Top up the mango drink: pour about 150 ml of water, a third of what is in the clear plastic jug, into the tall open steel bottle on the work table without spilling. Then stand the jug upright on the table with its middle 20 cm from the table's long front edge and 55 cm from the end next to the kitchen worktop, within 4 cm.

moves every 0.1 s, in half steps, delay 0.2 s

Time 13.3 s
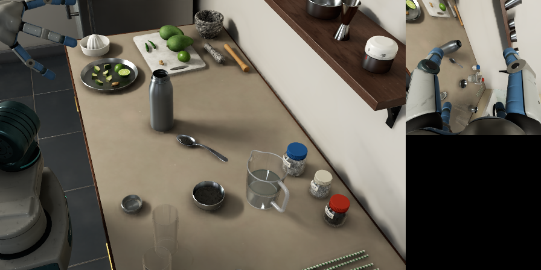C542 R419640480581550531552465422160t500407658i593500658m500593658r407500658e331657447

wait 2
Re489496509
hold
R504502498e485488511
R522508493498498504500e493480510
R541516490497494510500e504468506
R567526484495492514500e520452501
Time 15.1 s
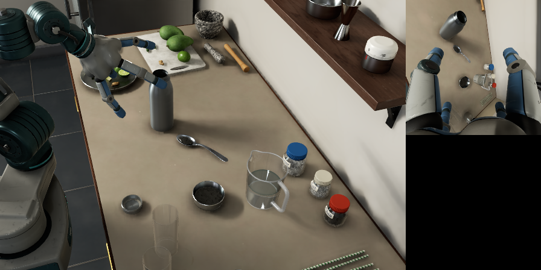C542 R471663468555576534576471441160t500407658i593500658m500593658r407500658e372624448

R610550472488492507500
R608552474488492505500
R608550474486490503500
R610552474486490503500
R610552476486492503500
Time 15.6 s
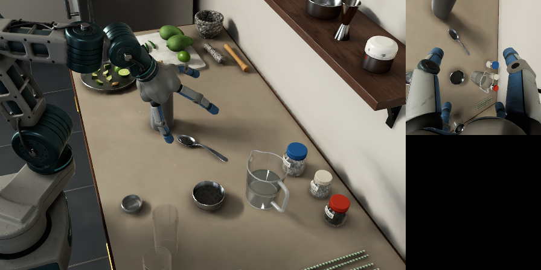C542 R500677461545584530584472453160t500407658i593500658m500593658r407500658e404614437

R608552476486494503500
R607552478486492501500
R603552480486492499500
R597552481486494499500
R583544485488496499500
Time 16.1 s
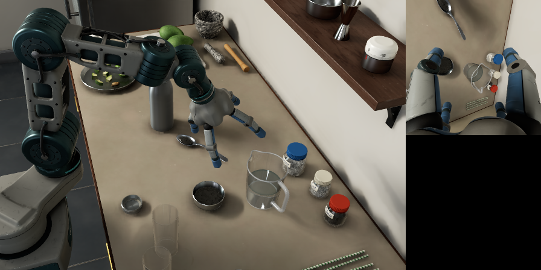C542 R532693454539590521589469466160t500407658i593500658m500593658r407500658e437616434

R569536488490496499500
R551524491492498498500
R534516496494500498500
R518508499
R506502500
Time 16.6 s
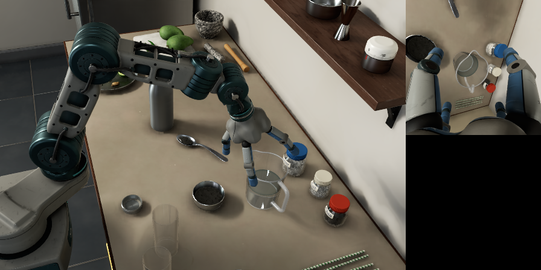C542 R548702451538592514590467471160t500407658i593500658m500593658r407500658e455621434

hold
hold
hold
R500502498
R502516498
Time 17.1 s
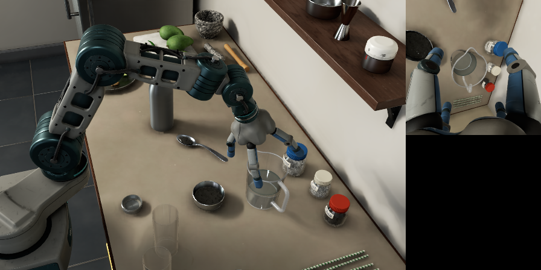C542 R549703451538591513590466471160t500407658i593500658m500593658r407500658e456622434

R504534498
R510556503
R516568505
R518566505
R516558505t500505500i495500500m500495500r505500500
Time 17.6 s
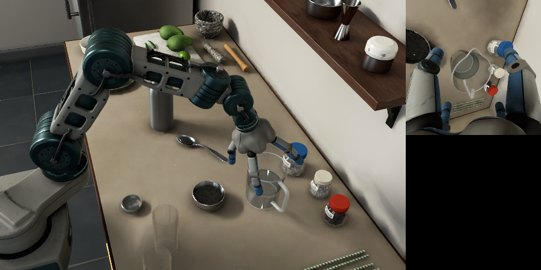C542 R551714451538591513590467471160t500407658i593500658m500593658r407500658e461625435

R514546503
R512536503t500510500i490500500m500490500r510500500
R508528502t500511500i489500500m500489500r511500500
R504520502t500508500i492500500m500492500r508500500
Rt500508501i487500502m500487502r513500502
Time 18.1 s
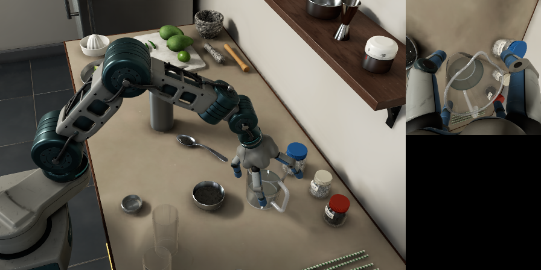C542 R555726452538591513590467471146t500418658i583500658m500583658r417500658e468630435

R500502500t500502499i497500499m500497499r503500499
Rt500509500i486500501m500486501r514500501
Rt500519501i473500500m500473500r527500500
Rt500504500i498500499m500498499r502500499
Rt500497499i507500498m500505498r499500498
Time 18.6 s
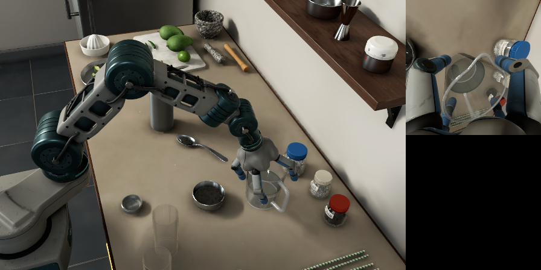C542 R555727452538591513590467471111t500432658i563500659m500562659r439500659e469631436

Rt500508499i489500498m500489498r511500498
Rt500524498i464500495m500464495r535500494
Rt500536494i447500486m500448486r551500485
Rt500535494i452500487
Ri454500488m500455488
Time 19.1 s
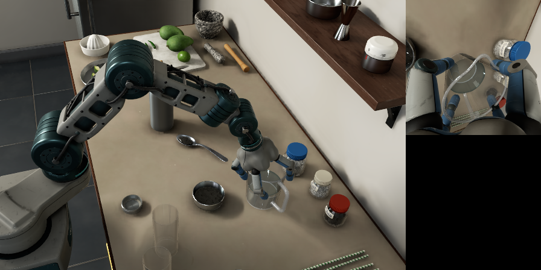C542 R555727452538592513590467471106t500434657i560500657m500559657r441500658e469631436

Rr548500485
Ri454499488
Ri454499488r548499485
hold
hold
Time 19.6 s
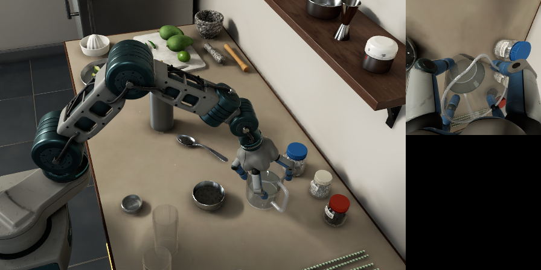C542 R555727452538592513590467471105t500434657i560500657m500558657r441500657e469631436

Ri454499488m499457488r548499485
Ri454498488m499457488r548498485
R504498500i454498488m499457488r548498485
Ri454498488m499457488r548498485
Ri454498488m498457488r548498485
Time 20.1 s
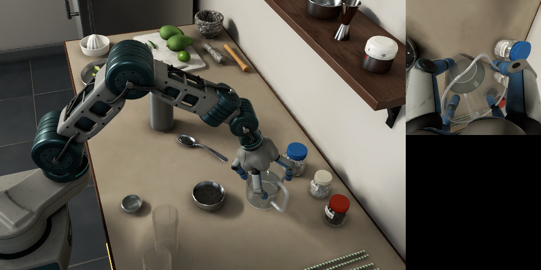C542 R555727452538592513590467471105t500434657i560500657m500558657r441500657e469631436

Ri454498488m498457488r548498485
Ri454497488m498457489r548497485
R500498500i454497488m498457489r548497485
R500488500i454497488m498457489r548497485
R500476500i454497488m498457489r548497485
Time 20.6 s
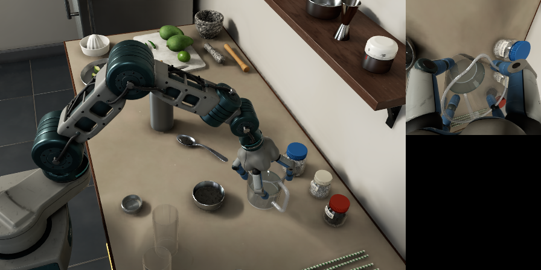C542 R555727452538592513590467471105t500434657i560500657m500558657r441500657e469631436

R498460500i454497488m498457489r548497485
R494448498i454496488m497457489r548497485
R490436495i455496488m497457489r548496485
R488434495t500535494i455496488m497457489r548496485
R488446495i455496488m497457489r548496485
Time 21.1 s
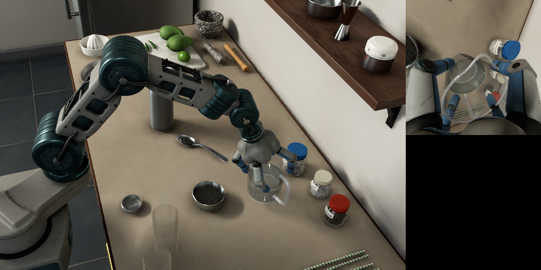C542 R554717452538591513590466471104t500434657i560500657m500558657r441500657e464627435

R490462497i455496488m497457489r549496485
R494480498i455496488m497457489r549496484
R498490498i455496488m497458489r549496484
Ri455496488m497458489r549496484
Ri455496488m497458489r549496484
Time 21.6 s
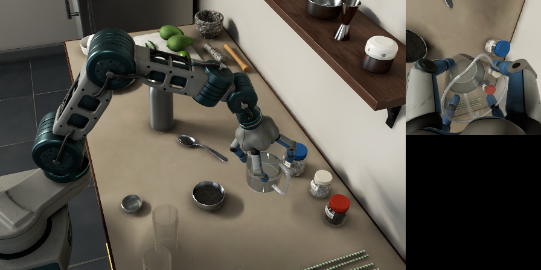C542 R552708451538591513590466471104t500434657i560500657m500558657r441500657e460624434

Ri455496488m497458489r549496484
Ri455495488m497458489r549496484
Ri455495489m497458490r549495484
Rt500536494i456495489m497458490r549495484
Ri456495489m497459490r549495484
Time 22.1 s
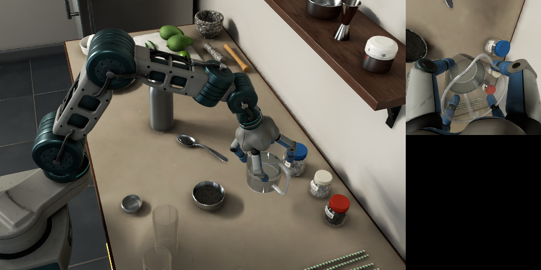C542 R552708451538591513590466471104t500434657i560500657m500558657r441500657e460624434

Ri456495489m496459490r549495484
Ri456495489m496459490r550495484
R498496500i456495489m496459490r550495484
R492494506i456495489m496459490r550495484
R485492515498498500500i456495489m496459490r550495484
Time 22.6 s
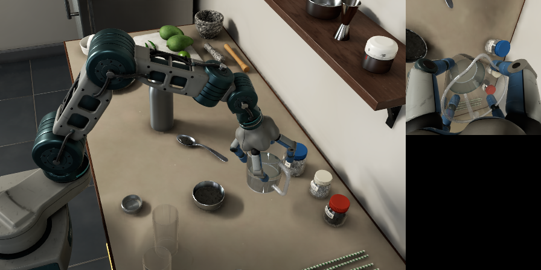C542 R552708451538591513590466471104t500434657i560500657m500558657r441500658e460624434

R472488529496494498500i456495489m496459490r550495483
R459484544492492496500i456494489m496459490r550495483
R449476555488488495500i456494489m496460490r550495483e444490537
R438470567484484493500i456494489m496460490r550495483
R432468574482484491500t500537493i457494489m496460490r550494483
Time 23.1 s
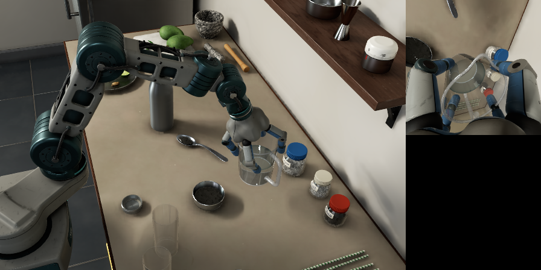C542 R544705460540591511590463479104t500434657i560500657m500558657r441500657e451621440

R428466576482482491500i457494489m496460490r550494483
R428464576481480489500i457494489m496460491r550494483
R428464576481478487500t500536494i457494489m496460491r550494483
R426464578481478485500i457494489m496460491r550494483
R428464576483478483500i457494490m495460491r551494483
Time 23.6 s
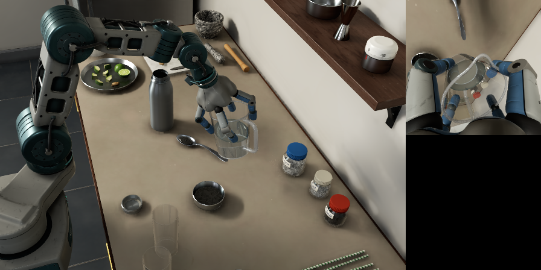C542 R525697480548587504587452502104t500435657i560500657m500558657r441500657e432618449

R428464574483478481500i457494490m495461491r551494483
R430464572485480481500i457493490m495461491r551494483
R436466571487480483500i457493490m495461492r551494483
R442472563487482485500i457493490m495461492r551494483
R451476553491486485500i457493490m495461492r551494483
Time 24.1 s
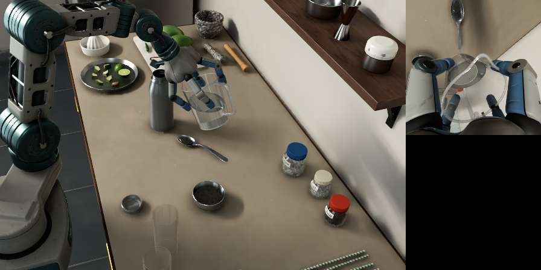C542 R507688500562579503575440527104t500435657i560500657m500558657r441500658e415617454

R459478546493488488500t500540492i448500483m500450483r553500482
R470482534494492492500
R481486525496494494500
R487490515498496496500
R494494506
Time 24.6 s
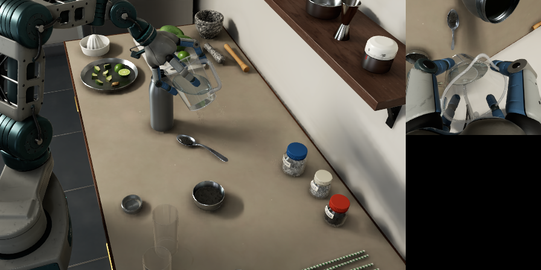C542 R497683512569573504566435538104t500435657i559500657m500557656r441500658e409617458

hold
hold
hold
hold
hold
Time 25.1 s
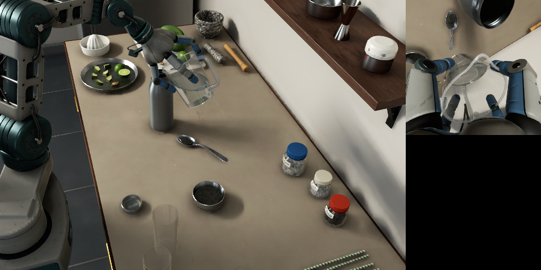C542 R496683512569572505565435539104t500435657i559500657m500557656r441500658e409617459

hold
hold
hold
hold
hold
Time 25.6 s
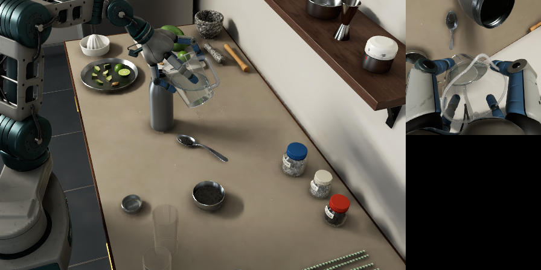C542 R496683512569572505565435539104t500435657i559500657m500557656r441500658e409617459

hold
hold
hold
R496498508498500496500
R491500518496500494500
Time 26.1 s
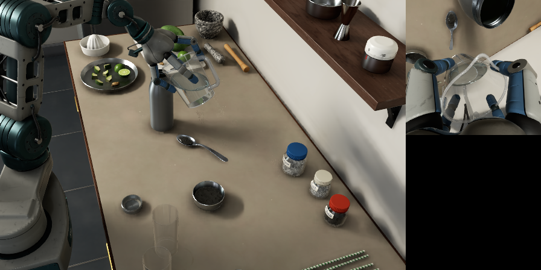C542 R496683512569572505565435539104t500435657i559500657m500557656r441500658e409617459

R489504525496500494500
R488506529496500494500
R492510530494500492500
R492514528495500490500
R495516520495500490500
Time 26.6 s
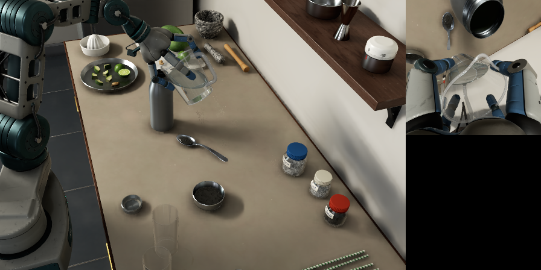C542 R494684519573568502562433541103t500435657i559500657m500557656r441500658e408620466

R497512512494500492500
R498508506495500490500
R498502502495500490500
R496496500495500490500
R498492500495500490500
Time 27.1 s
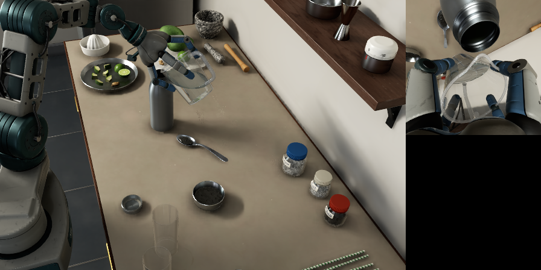C542 R494688522579562499556430544103t500434657i559500657m500557656r441500658e408624472

R496492502495500490500
R496492502495500490500
R496492500494500492500
R496494500494500492500
R498494500
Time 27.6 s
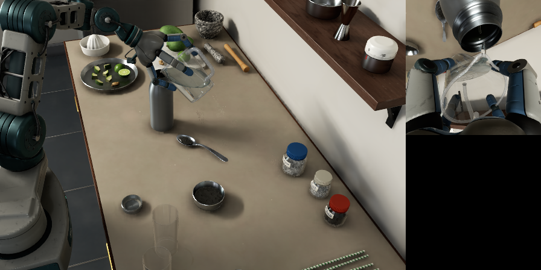C542 R493686523583555496550428548103t500434657i559500657m500557656r441500658e406625475

R498494500498500496500
hold
R498496500498500496500
hold
R498496500498500496500
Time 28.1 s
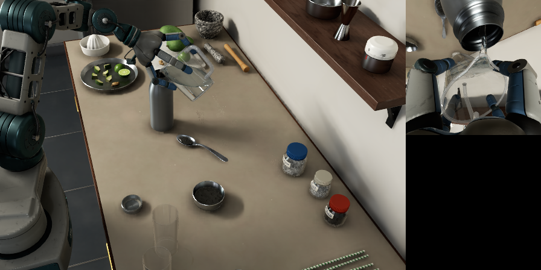C542 R493685523586552495547427549103t500434657i559500657m500557656r441500658e405626476

hold
R496496500498500496500
hold
R498494500496500496500
hold
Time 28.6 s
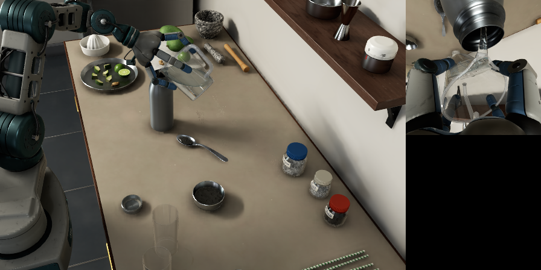C542 R493685523587550495545426550103t500434657i559500657m500557656r441500658e405627477

R498496500498500496500
R498496500498500496500
R496496500
R498496500498500496500
hold
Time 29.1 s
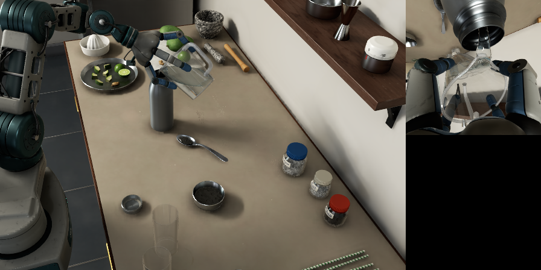C542 R492684523588547494544426551103t500434657i559500657m500557656r441500658e404627478

R498496500498500496500
hold
R496496500498500496500
R498496500496500496500
R498496500
